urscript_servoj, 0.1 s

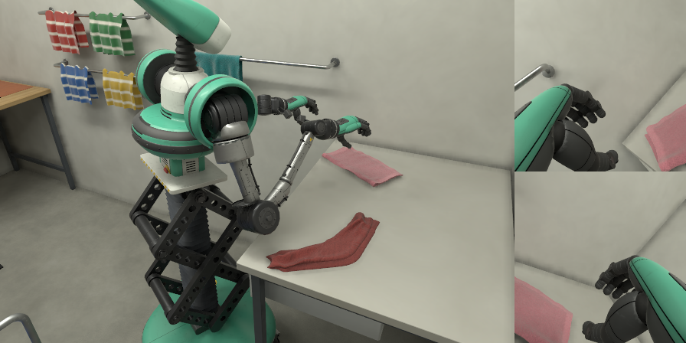R joints 3 22 -5 131 0 -55 23, 527 -224 391, 59 -2 -81, 81 -1 59, 48, tips 15 15 125, 21 78 125, 4 78 125, -12 79 122, -28 81 109. L joints 43 27 -61 120 -19 -80 66, 526 19 390, 60 0 -80, -80 1 -60, 48, tips 15 -15 124, 21 -78 125, 4 -78 125, -13 -78 122, -27 -81 109. Torso joints 282. Base. Camera -405 -1077 976, 46 74 -50, 84 -54 -4
servoj([0.0534, 0.3865, -0.0856, 2.2856, -0.0027, -0.9611, 0.3933]) # right
rq_move(129) # right
set_thumb([0.015, 0.015, 0.125]) # right
set_index([0.021, 0.078, 0.125]) # right
set_middle([0.004, 0.078, 0.125]) # right
set_ring([-0.012, 0.079, 0.122]) # right
set_little([-0.028, 0.081, 0.109]) # right
servoj([0.7539, 0.4733, -1.0703, 2.0887, -0.3390, -1.3974, 1.1488]) # left
rq_move(127) # left
set_thumb([0.015, -0.015, 0.124]) # left
set_index([0.021, -0.078, 0.125]) # left
set_middle([0.004, -0.078, 0.125]) # left
set_ring([-0.013, -0.078, 0.122]) # left
set_little([-0.027, -0.081, 0.109]) # left
set_torso([0.282])
set_base([0.000, 0.000, 0.0000])

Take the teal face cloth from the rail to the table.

servoj([0.1549, 0.3734, -0.1185, 2.3340, 0.0090, -1.1210, 0.3828]) # right
rq_move(127) # right
set_index([0.021, 0.079, 0.125]) # right
set_ring([-0.012, 0.078, 0.122]) # right
servoj([0.7868, 0.4953, -0.9942, 2.1650, -0.2251, -1.4620, 1.0685]) # left
set_thumb([0.015, -0.015, 0.125]) # left
set_index([0.021, -0.077, 0.125]) # left
set_ring([-0.013, -0.079, 0.122]) # left
set_base([0.000, 0.000, -0.0004])
